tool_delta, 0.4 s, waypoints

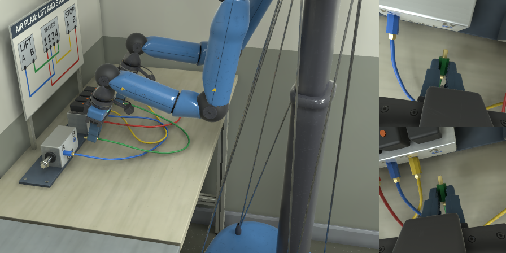R -251 851 1671, -31 95 -2, 23 10 97, 14. L -307 853 1427, -28 96 6, 20 -1 98, 14. Base. Camera 925, 0 50 87, 100 0 0

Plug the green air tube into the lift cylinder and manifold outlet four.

R510499514500500499486 L508500513499501501486 B500500500
